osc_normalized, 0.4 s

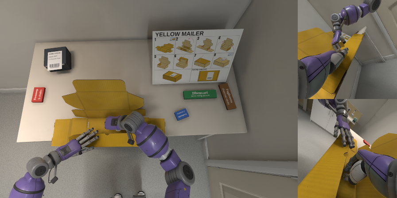R 526 -26 816, 7 0 -100, 20 98 2, 7, tips 15 39 122, 20 58 123, 4 64 124, -12 66 122. L 448 135 789, 24 -28 -93, -48 80 -37, 35, tips 55 -104 74, 27 -146 94, 4 -161 92, -21 -147 94. Base. Camera 362 -173 1721, 32 -4 -95, -8 -100 1

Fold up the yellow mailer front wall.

[0.000, 0.000, 0.000, 0.000, 0.000, 0.000, 0.58, 0.000, 0.000, 0.000, 0.000, 0.000, 0.000, 0.000, 0.000, 0.000, 0.000, 0.000, 0.000, -0.030, 0.056, -0.021, 0.227, 0.135, 0.001, 0.52, 0.000, 0.000, 0.000, 0.000, 0.010, 0.009, 0.001, 0.016, 0.025, 0.011, 0.005, 0.012, 0.000, 0.000, 0.000]
